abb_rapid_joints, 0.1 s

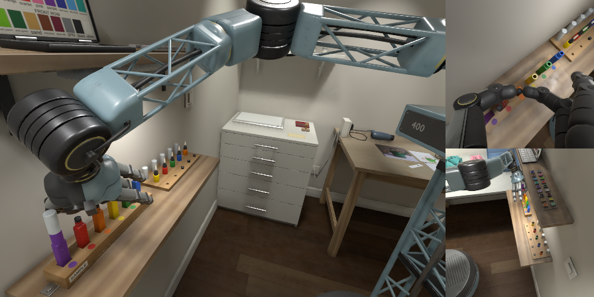R joints 21 83 66 77 72 -87 28, 905 32 107, 25 -53 -81, -86 -50 6, 10, tips 0 -18 158, 30 106 171, 0 15 160, -30 108 170. Torso joints 690. Base. Camera 646 447 443, -3 -91 -41, -100 0 7
MoveAbsJ [20.7,83.0,65.7,77.2,71.6,-86.9,28.2], vmax, fine, tool0;
g_MoveTo 9.9;
Set_thumb [0.0,-18.1,157.7];
Set_index [30.3,106.3,170.5];
Set_middle [0.0,15.1,159.7];
Set_ring [-30.3,107.9,169.6];
Set_torso [690.5];
Set_base [0.0,0.0,0.0];

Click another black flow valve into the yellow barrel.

g_MoveTo 13.4;
Set_thumb [0.0,-18.8,157.7];
Set_index [30.3,121.8,159.4];
Set_middle [0.0,17.1,159.7];
Set_ring [-30.3,121.3,159.9];
